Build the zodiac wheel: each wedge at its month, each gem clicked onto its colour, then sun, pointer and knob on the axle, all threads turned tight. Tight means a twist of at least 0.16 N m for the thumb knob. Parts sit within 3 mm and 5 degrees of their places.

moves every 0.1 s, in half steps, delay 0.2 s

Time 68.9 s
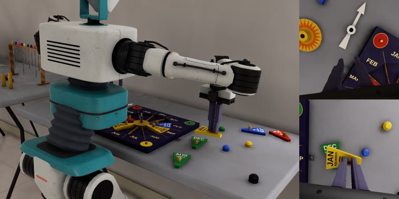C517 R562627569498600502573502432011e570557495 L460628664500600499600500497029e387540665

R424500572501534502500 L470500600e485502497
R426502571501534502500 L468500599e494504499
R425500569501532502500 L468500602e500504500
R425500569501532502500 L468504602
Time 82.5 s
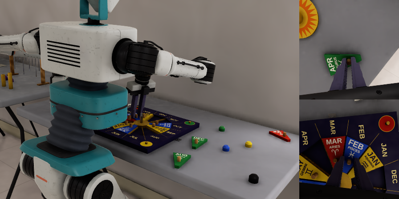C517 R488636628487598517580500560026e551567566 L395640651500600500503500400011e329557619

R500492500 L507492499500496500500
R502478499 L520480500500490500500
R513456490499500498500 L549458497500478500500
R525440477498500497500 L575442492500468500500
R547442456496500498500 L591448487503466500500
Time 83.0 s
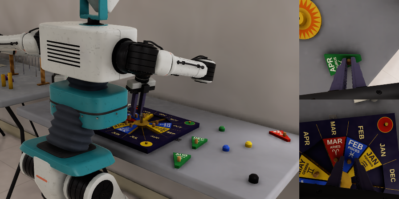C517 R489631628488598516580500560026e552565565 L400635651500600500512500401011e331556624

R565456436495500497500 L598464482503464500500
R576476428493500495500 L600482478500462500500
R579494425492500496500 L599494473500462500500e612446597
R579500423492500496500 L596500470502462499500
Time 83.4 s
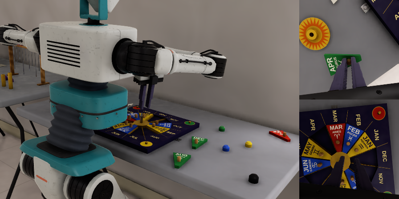C517 R502622615491599514580499560026e562559554 L421627647498600502538503407011e348547647

R581502421493500495500e539482408 L594500464503462500500
R579500423493500495500 L592500458500462500500
R579500423492500496500 L591500457500462500500
R580502424492500496500 L587500452500462500500
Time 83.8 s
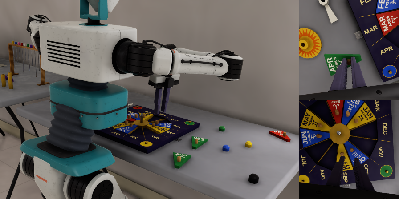C517 R519622599493599509580500560026e570556534 L441627640496600503562505422011e376538662

R579504423493500495500 L586500448502462499500e625486514
R579516423493500495500 L584500442502462499500
R579530423493500495500 L580498440500462500500
R574544429493500495500 L576500438498462501500
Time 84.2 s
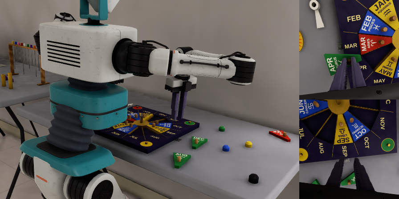C517 R536623582496600505580500560026e573554511 L460627629495600503581506442011e404535666

R564550439493500495500 L569506438501464502500
R543540458495500497500 L551516452501466502500e576506481
R523524477496500498500 L531524468500470500500
R509510493 L514520486499482498500
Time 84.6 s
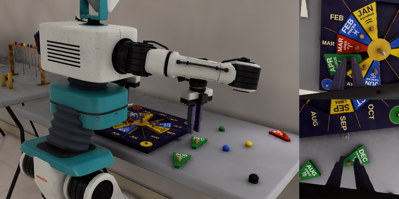C517 R550632569499600501580500560026e570556496 L475629616492600502594508466011e426537662

L505514496499492498500
hold
hold
hold
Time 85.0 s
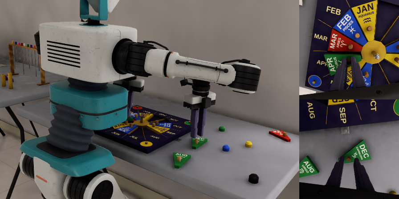C517 R551634568500600500580500560026e570556496 L476632614493600501597507475011e429539661

R499506498 L500510503
R500514497 L501518502
R500522497 L503516500500498500500
R500524500502500499500 L504510499
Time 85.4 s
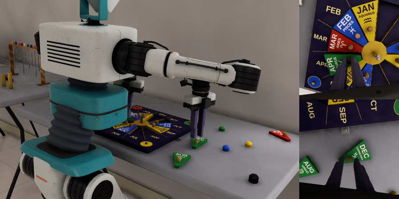C517 R551635567500600500580500560026e570556496 L477634614493600501597507475011e429540661

R500520500 L506508501500500497500
R500512500500500500474 L503508500501500494500
R500506500 L500508500499500493500
R500504500 L498508501498500491514
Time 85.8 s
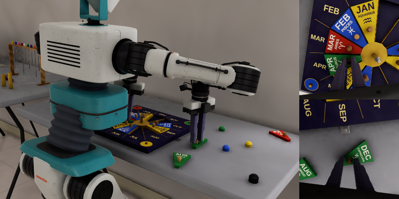C517 R551639567500600500580500560026e570558496 L477636614495600501597505476011e429542661

R500502500 L498506501499500493500
hold
L500502500
L500502500500500500500
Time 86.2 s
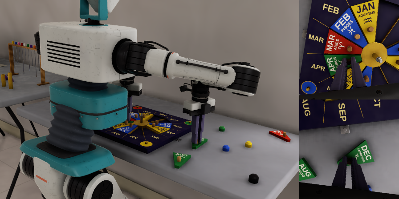C517 R551640567500600500580500560012e570558496 L477637614500600500597501476020e427542662

hold
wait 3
R495492507500502500500 L500492500
R486480518502504499500e505492519 L500482503
R470458539502506499500e510488545 L494466515
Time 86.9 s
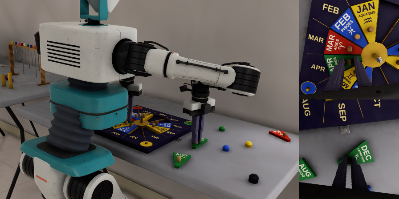C517 R551640567500600500580500559011e570558497 L477637614500600500597501476025e426542662

R454442561502508499500 L488454533502502499504
R441448577502510499500 L480462562502504499500
R436462584502512499500 L473476585504504499500
R436480586503512500500 L465490598504504499500e419488510
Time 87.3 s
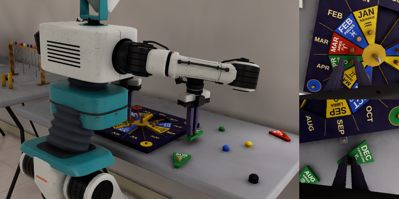C517 R543630577501600501583498555011e572556511 L475629619500600501597500475025e418537664

R433494586503512500500 L464498602504504499500e417490507
R433500586504512499500 L465500604504504499500
R434502585504512499500 L463502605506504501500
R434500585504510499500 L463500605507504499500
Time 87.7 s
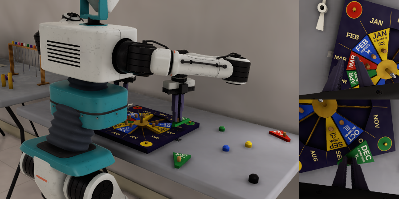C517 R529627596502600502588498547011e570558536 L468627641501600504596500472029e399536666

R436500586504510499500 L466500606
R436502584504512499500 L466500606506504498500
R443506576504512499500 L465500604506504498500e455504492
R458514556504510499500 L465500604506504498500e465498492
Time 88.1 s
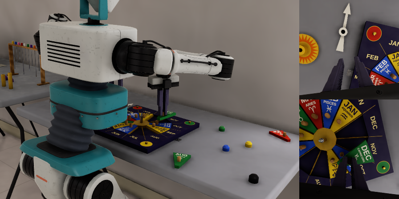C517 R515627615503600504592496539011e560559557 L460627664502600507595500469029e386538665

R473522537503508500500 L466498606507504499500e472506494
R488522517502506499500 L466500603506504501500e482510496
R497514505 L465500604504504499500e488506497
R500506500 L465500604506504498500
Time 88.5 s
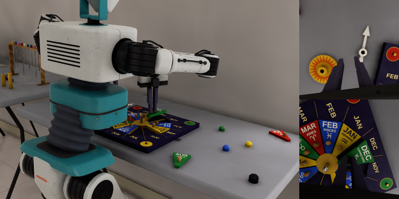C517 R506630626504600505594495532011e553562566 L453627687504599511594500466029e379539664

L465498604506504498500
L466498603506504498500
L465500604506504498500
L466504606506504498500
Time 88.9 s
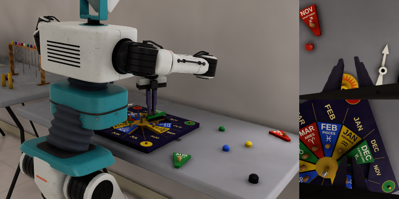C517 R506632626505600506595494532011e553562566 L445627709506599513593500463029e379542664

L466510603507504499500e537512512
L469520596507504499500
L473526585506504498500
L482526558
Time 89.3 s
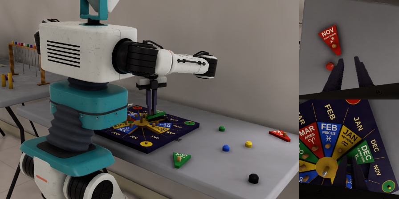C517 R506631626505600506595494532011e553562566 L437629732507598517592500461029e386545666

L491518530
R500500500 L497508512503500500500
hold
hold
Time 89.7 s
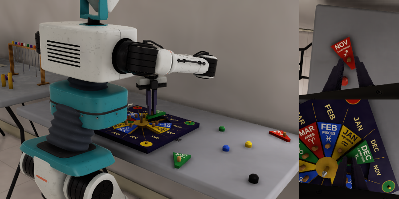C517 R506632626505600505595494532011e553562566 L434633742509598518591499459029e391550667

hold
R500510500 L503506500
R499518498 L503514500
R498516497 L503522500
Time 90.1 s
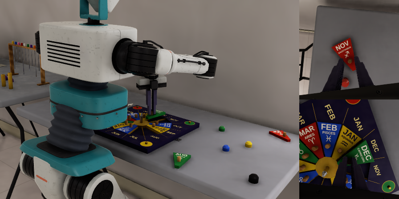C517 R506632626505600505595494532011e552562566 L434633743508598519591500459029e392550667

R496510495 L500522500
R498506497500500503500 L500518500
R500506497498500504500 L500514500500500500470
R499510498494500505500 L503508500
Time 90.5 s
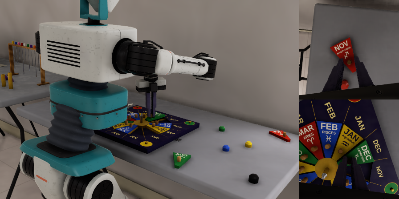C517 R506635625505600505595494532011e552564565 L434638743508598519591500459029e393552667

R500512500491500507515
hold
R500502500
hold
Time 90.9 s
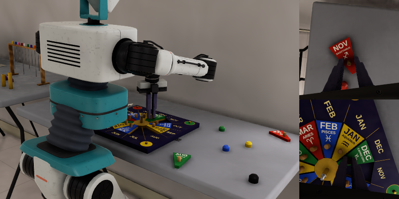C517 R506637625500600501595500532011e552565566 L434639743508598519591500459012e394553667

hold
hold
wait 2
R501494502 L504492492503504500500
R503482500 L511480481503506500500
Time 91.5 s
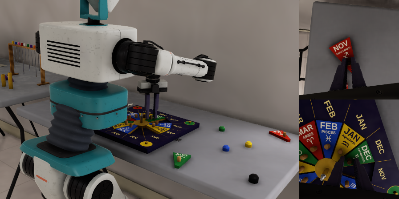C517 R506637625500600501595500532026e552565566 L434639743508598519591500459011e394553667

R515464496500506500500 L526458459500512500500
R532454492504512502500 L542442434499518498500e459454494
R561462487507518502500 L553446418500522500500
R586478483510522503500 L556462410500522500500
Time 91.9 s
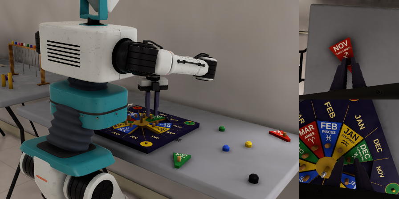C517 R508631625500600501596500529026e555562563 L438633736510598519588501453011e386546666

R600492482510524503500 L559484407500524500500
R605498478510524503500 L561494406499524498500e493490498
R607500477510526500500 L558500406499522498500e502486499
R607500477510526500500 L558500406500522500500
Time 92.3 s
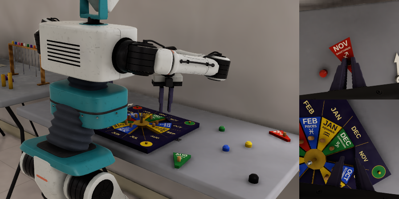C517 R527627621499600509599500513026e565560547 L451626717513597519579501439011e381542664

R608500479510526500500 L559500407500522500500
R608500479512526499500e518492432 L559500407499522498500
R608500479510524497500e515490435 L558502406499524498500
R608500479510524497500 L559500407502524499500
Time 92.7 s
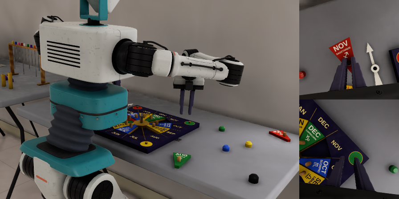C517 R550627616501599517600500493026e570560531 L463626697516597517568501427011e384540665

R608500479510526497500 L559500407502522499500
R610498477510526497500 L558500406499522498500e545490505
R610498477510524497500 L558500406499522498500e557490504
R610500477510524497500 L559498407500522500500e561494503
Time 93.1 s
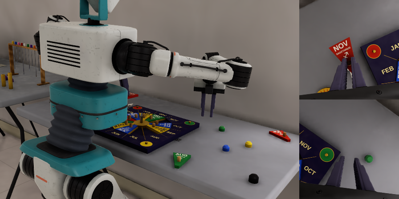C517 R574627611506597524597500475026e572559519 L476626676519597514554502416011e393539666

R608500476509526495500 L559500407500522500500e564496501
R608498476511526494500 L558500409500522497500e566496496
R610498477509526493500 L557500407500524497500e572496492
R610498477509526493500 L558500406499524498500
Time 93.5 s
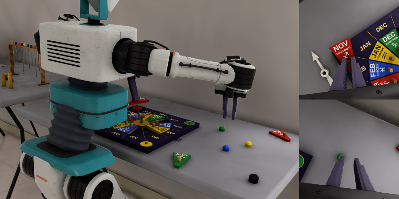C517 R598627606513595529590501457026e572559513 L489626656522597511540502408011e407537666

R610500477509526493500 L559500407499522498500
R610500475509526493500 L559500407500522497500
R610502475509524493500 L556502410502522499500e577498475
R608506476508524491500 L551504416500522497500
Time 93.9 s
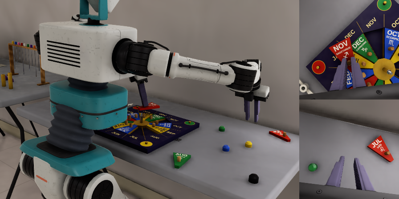C517 R622627601523592532580500440026e572560513 L502626636524597507523502403011e424538663

R602518478507526492500 L539514439499520498500
R590526482505524491500 L525524460499518498500
R560524489504518492500 L511522481499512498500
R531516494503510495500 L502514493
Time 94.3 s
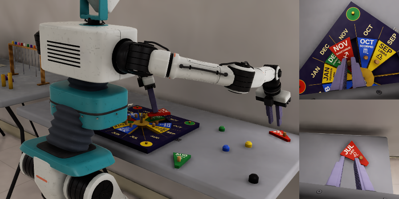C517 R645629596534588532568501426026e572562520 L511629620526597504508502400011e436540658

R513508500
hold
R500500500
hold
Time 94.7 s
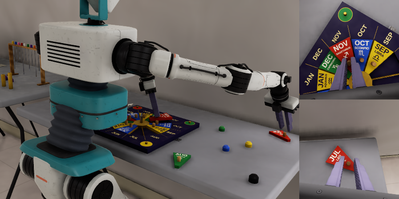C517 R651632594538587531563500422026e571563522 L512631618527596502504501400011e437541658

R500500500 L501502502
R500508500 L498510501502502499500
R500514500 L497518500
R500520500 L496514498
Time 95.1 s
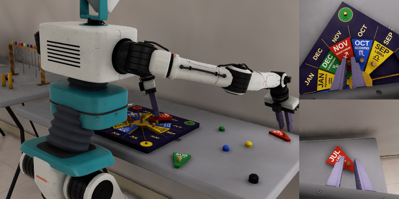C517 R651632594539587531563500422026e571564522 L512632618527596503504502400011e437542658

R498524501500502500500 L496508498
R498520501 L494508499500500503500
R500514500500500500474 L496508498499500506500
L499510498497500510500
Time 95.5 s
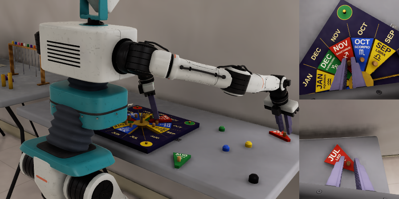C517 R651637594539587531562500422026e571566523 L512634618527596503503502400011e437543658

R500504500 L500512500496500511515
L500510500
L500504500500500503500
hold
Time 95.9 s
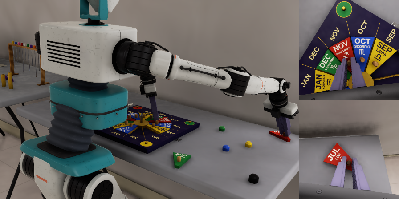C517 R651638594539587531562500422012e571566523 L512636618521598501503500400011e439544657

hold
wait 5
R499502498
hold
hold
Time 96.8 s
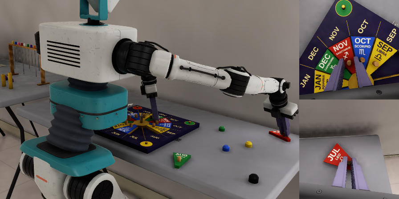C517 R651638594539587531562500422012e571566523 L512637618520598501503500400026e439544657

hold
R494492499500496500500 L500492500
R483480501500488500500 L500482503
R462452504502478499500 L491466512e487476506
R444430506502468499500 L477454526498500501516e471468512
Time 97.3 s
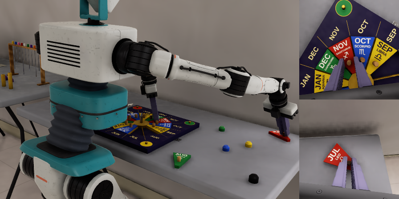C517 R650637594538587532564500423012e571565520 L512635618520598501503500400026e439543657

R428430506501462502500 L459462548498500504500e445470523
R419444507501460502500 L445478569
R415470506501460502500 L435492579501500504500
R415486506501460502500 L432496582501500504500
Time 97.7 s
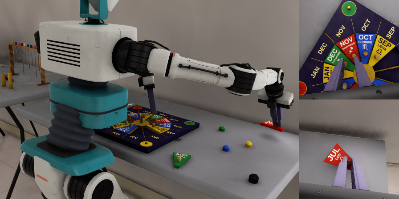C517 R637625595530586541581500441012e572560506 L505628626519598500503500400026e428538661

R415498506500460503500e495492468 L432500582499500506500
R415500506500460503500e494490469 L432502582499500506500
R416500503501460502500 L432502584502500506500
R416500503502460503500 L430502583502500506500
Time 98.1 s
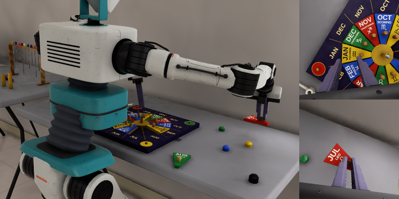C517 R619622596516586548594500467012e570558498 L491627644516599500503499400042e409538666

R416498503501460504500 L432500582499500506500e432502500
R416500503500460503500 L433500583499500506500e436498497
R417500502498460501500 L432500584501500504500e442502495
R417500502501460502500 L430502583501500504500e447508494
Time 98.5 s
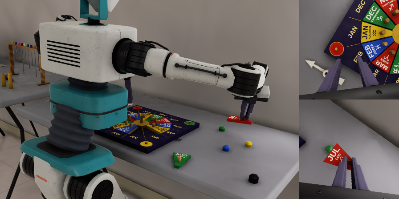C517 R600622597500586551600502496012e569558494 L476627662513599500503499400042e394539666

R416500500501460502500 L433500583501500504500e454508493
R416500500500460503500 L433500583502500506500e464504493
R418498499500462503500 L432500582501500504500
R416500500500462503500 L432500582501500504500
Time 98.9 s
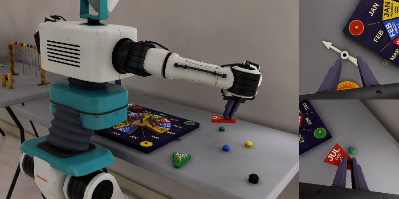C517 R582622597485586549596502526012e569558493 L461627680510600500503500400042e383540665

R416500500498460501500 L430500583499498506500
R418500499498460501500 L433500583501498507500
R419500497501460502500 L433500583e494504499
R418500496500460503500 L430502583501500504500e500500500
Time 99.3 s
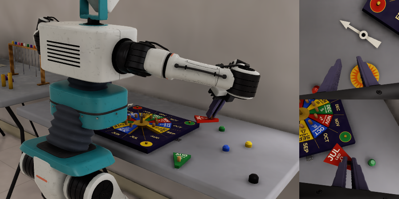C517 R564622597471586541585503553012e570560496 L446627698506600499504499400042e377542663

R416500497498462501500 L432504584501500504500
R419500497498462501500 L435510582502500506500
R419500497500460503500e506504536 L437522575
R418500496500460503500 L445532566501500504500
